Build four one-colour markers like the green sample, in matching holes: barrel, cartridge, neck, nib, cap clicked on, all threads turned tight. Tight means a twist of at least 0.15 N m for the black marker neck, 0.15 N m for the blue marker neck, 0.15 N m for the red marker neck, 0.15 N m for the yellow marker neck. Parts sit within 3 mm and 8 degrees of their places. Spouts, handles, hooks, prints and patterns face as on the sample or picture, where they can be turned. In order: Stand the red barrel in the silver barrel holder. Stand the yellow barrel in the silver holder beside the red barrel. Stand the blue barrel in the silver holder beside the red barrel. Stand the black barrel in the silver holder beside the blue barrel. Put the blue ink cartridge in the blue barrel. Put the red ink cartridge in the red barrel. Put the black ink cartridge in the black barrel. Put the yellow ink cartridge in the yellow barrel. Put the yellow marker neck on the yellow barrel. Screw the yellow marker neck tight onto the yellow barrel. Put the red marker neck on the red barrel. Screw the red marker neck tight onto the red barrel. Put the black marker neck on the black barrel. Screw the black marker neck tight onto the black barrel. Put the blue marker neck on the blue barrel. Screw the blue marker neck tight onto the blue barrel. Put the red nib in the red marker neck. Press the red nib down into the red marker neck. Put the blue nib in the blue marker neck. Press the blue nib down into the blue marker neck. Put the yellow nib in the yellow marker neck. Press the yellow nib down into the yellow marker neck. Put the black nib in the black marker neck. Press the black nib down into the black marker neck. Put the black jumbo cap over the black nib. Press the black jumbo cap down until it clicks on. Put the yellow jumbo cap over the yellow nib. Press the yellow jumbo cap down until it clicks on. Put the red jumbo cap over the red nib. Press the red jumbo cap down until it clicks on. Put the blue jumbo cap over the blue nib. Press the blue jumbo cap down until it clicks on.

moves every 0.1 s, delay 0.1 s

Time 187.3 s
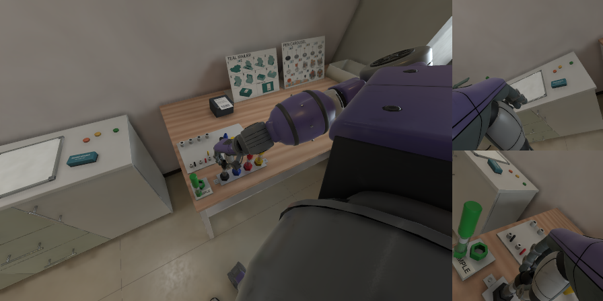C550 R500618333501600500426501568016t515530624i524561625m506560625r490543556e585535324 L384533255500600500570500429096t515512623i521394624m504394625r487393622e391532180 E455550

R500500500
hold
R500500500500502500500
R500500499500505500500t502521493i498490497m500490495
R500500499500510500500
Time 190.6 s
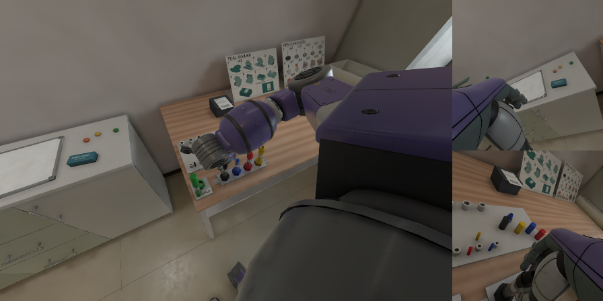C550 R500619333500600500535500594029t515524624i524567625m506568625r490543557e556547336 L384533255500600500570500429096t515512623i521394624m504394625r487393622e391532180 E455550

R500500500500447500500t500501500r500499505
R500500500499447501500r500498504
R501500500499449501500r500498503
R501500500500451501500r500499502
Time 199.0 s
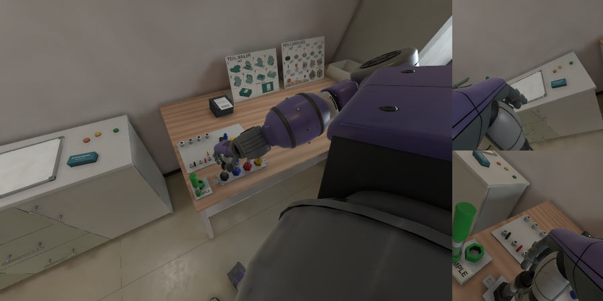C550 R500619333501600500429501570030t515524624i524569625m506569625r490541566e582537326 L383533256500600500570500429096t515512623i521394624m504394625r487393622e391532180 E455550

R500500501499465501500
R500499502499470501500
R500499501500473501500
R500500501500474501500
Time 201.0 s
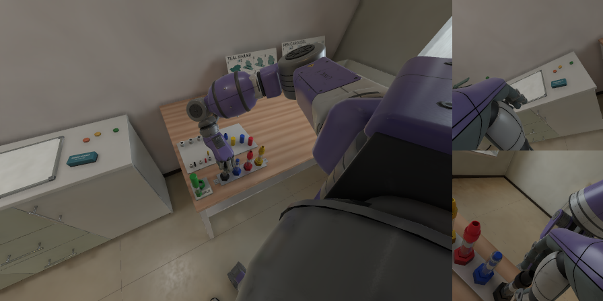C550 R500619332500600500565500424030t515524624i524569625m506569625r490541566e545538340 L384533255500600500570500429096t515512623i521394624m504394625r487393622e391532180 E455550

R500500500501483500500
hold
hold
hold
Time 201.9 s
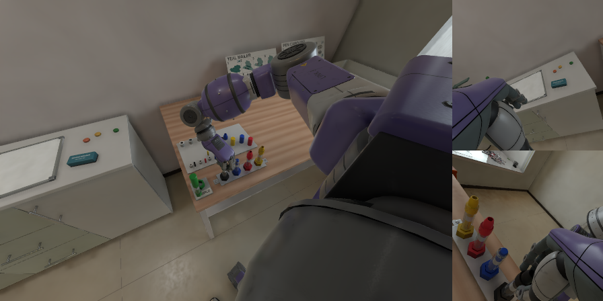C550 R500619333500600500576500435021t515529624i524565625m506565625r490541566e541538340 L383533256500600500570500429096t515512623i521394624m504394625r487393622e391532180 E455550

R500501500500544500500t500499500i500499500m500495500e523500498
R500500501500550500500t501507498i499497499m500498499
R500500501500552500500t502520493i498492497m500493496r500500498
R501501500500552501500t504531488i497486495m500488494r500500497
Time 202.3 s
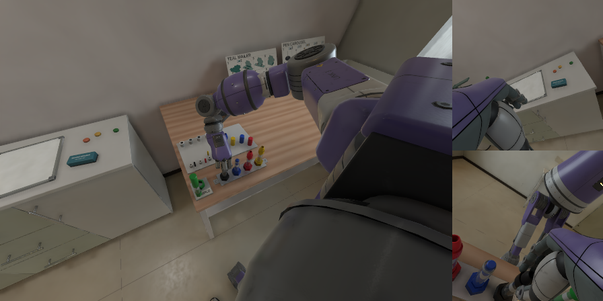C550 R500619333501600500520500402018t515529624i524562625m506562626r490541566e550538339 L383533256500600500570500429096t515512623i521394624m504394625r487393622e391532180 E455550

R500500500500552501500t504532487i497484494m500486493e542495488
R500500500500552501500m499485493r500500497
R500500500500553501500r500500497
R501500500500552500500
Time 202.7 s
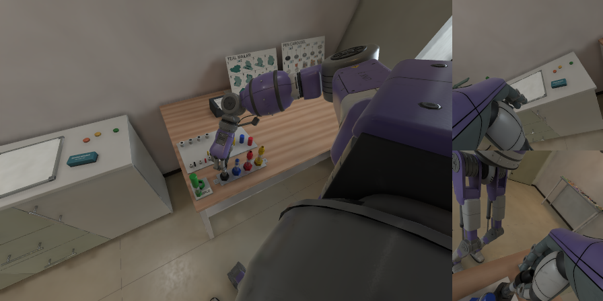C550 R500619333501600500444500417016t515532624i523562625m506562625r490541562e568537334 L383533256500600500570500429096t515512623i521394624m504394625r487393622e391532180 E455550

R501500500500551500500i498483494r500500497
R500500499501542501500
R500500499501533501500
R500500499500529500500i497484494r500501498
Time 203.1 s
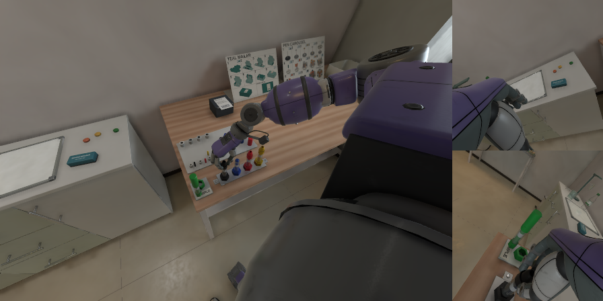C550 R500619333501600500404501473015t515532624i525562625m505561625r490541559e583535326 L383533256500600500570500429096t515512623i521394624m504394625r487393622e391532180 E455550

R500500499500527500500
R500500499500527500500
R500500500500526501500t503530487r500501499
R500500500500526501500
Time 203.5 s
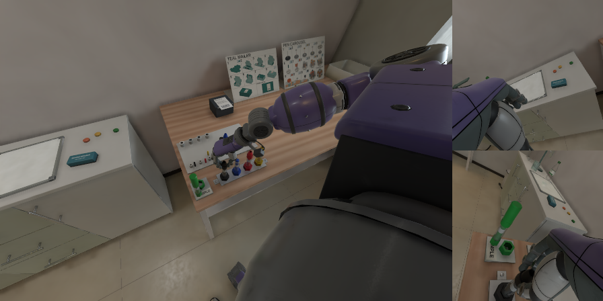C550 R500619333501600500401501514015t515532624i525562625m505561625r490542557e587534322 L383533256500600500570500429096t515512623i521394624m504394625r487393622e391532180 E455550

R500500500500528500500
R499501501500533499500
R499500501500537500500
R499500501501541501500e481508514
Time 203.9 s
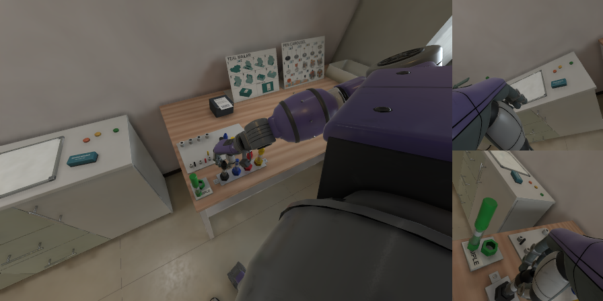C550 R500619333501600499417501556015t514532624i525562625m505562625r490542556e587535323 L383533256500600500570500429096t515512623i521394624m504394625r487393622e391532180 E455550

R499500501501548500500
R499500501500551500500e456514525
R499500500500552500500
R500500500500554499500
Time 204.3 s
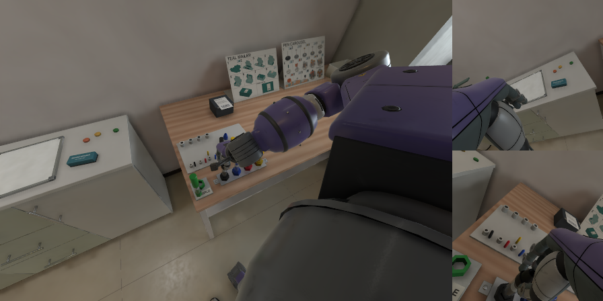C550 R500619333499600499475500597015t514532624i525562625m505562625r490542556e575539330 L384533255500600500570500429096t515512623i521394624m504394625r487393622e391532180 E455550

R500501500500554499500e449518514
R500501500500553499500
R500500500500553498500
R500500499499547498500e472512502
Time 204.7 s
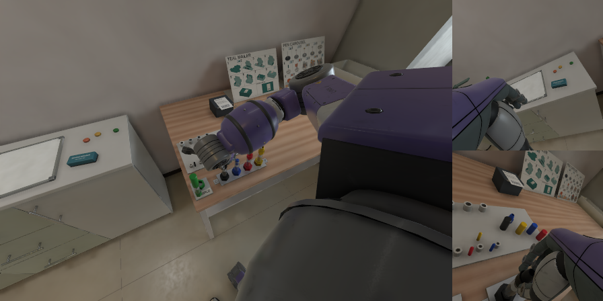C550 R500619333499600501552500585015t514532624i525562625m505562625r490542556e554547337 L383533256500600500570500429096t515512623i521394624m504394625r487393622e391532180 E455550

R500500499499534499500
R500500500500521500500t505529487i496483493r500501499
hold
Rt505526489i496485494m501488494
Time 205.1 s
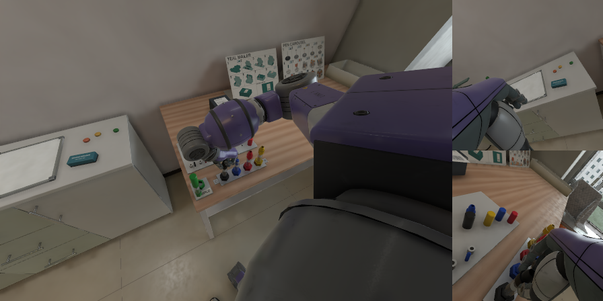C550 R500620333500600500584500554015t514532624i524562625m505562625r490543556e546551337 L383533256500600500570500429096t515512623i521394624m504394625r487393622e391532180 E455550

Rt504525491m501488495
hold
Rt501514496i499492498m499494498
R500500500500499500500t499501500i501500500m499500500
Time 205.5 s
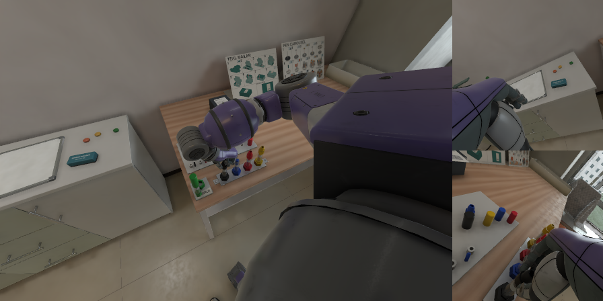C550 R500620333500600500584500554016t515531624i523562625m507561625r490543555e546551337 L383533256500600500570500429096t515512623i521394624m504394625r487393622e391532180 E455550

R500500500500496500500t499500499i501501500m499501500
R500500500500493500500t500499500i500502500m500502500
R500500500499482500500t500499500i500502500m500502500
R500500500500464500500t500498500i500503500m500503500e515490501
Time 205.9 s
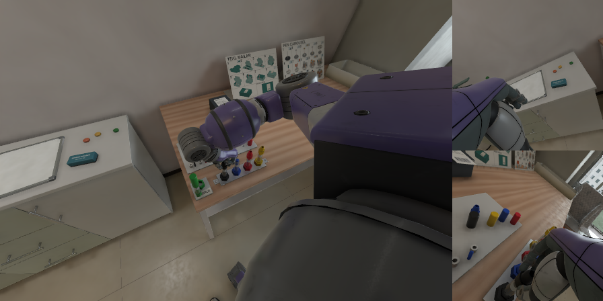C550 R499620333500600500578500562020t515529624i524564626m505564625r490543555e547551337 L383533256500600500570500429096t515512623i521394624m504394625r487393622e391532180 E455550

R500500500500452500500t500495500i500505500m500506500r500498504
R500500500500448500500t500496500r500497506
R500500500500447500500m501503500r500498508e542482492
R501500499500448500500
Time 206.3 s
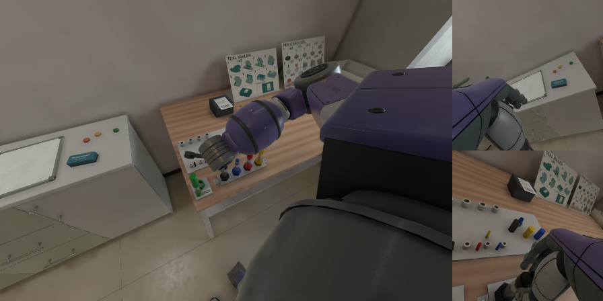C550 R500619333500600500528500596029t515525624i524569626m505569625r490541559e557546336 L384533256500600500570500429096t515512623i521394624m504394625r487393622e391532180 E455550

R501500500500448501500r500500504
R500500500499448501500r500500503
R500499500500450500500
R501500500500454500500
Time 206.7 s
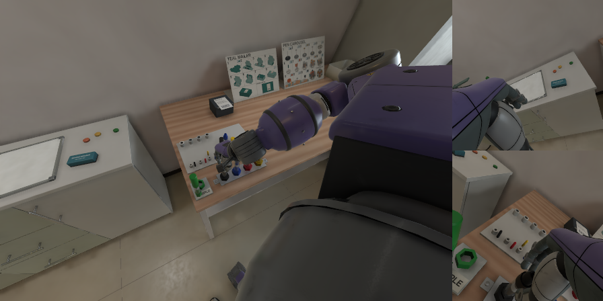C550 R499619333501600500442501582030t515524624i524570626m506569625r490541565e577538329 L383533256500600500570500429096t515512623i521394624m504394625r487393622e391532180 E455550

R501501500499459501500
R500500501499465501500
R500499502499471501500
R500499502499473501500
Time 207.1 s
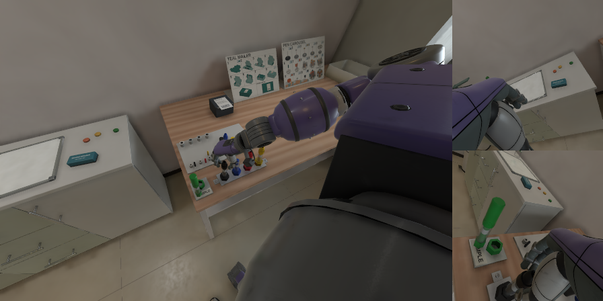C550 R500620332501600500407501536030t515524624i524570626m506569625r490541566e587534322 L383533256500600500570500429096t515512623i521394624m504394625r487393622e391532180 E455550

R500500502500474500500
R500500501500474500500
R500500500500474500500
R499500500500473500500
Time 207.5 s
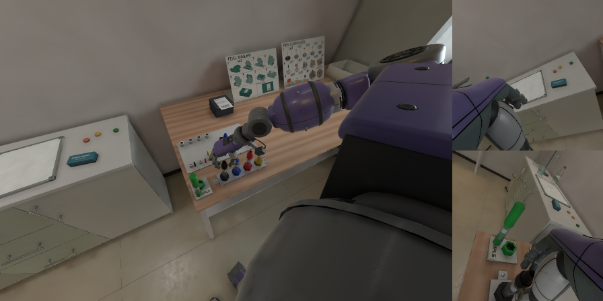C550 R500620333501600500400501502030t515524624i524570626m506569625r490541566e587534323 L383533256500600500570500429096t515512623i521394624m504394625r487393622e391532180 E455550

R499500500500472500500
R500500500500465500500e482501513
R500500499499456500500
R499499500499450501500
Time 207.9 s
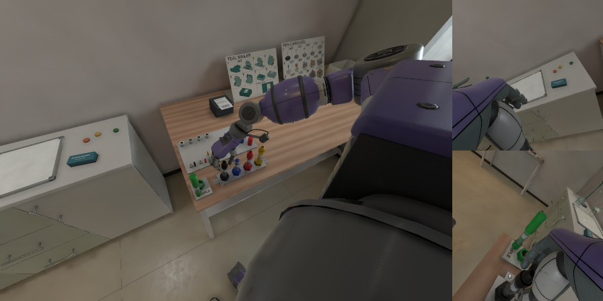C550 R500619333501600501413501450030t515524624i524570626m506569625r490541566e581535327 L384533256500600500570500429096t515512623i521394624m504394625r487393622e391532180 E455550

R499500499500449500500
R500500499500447500500e456503519
R500500500500447499500
R500500500500447499500
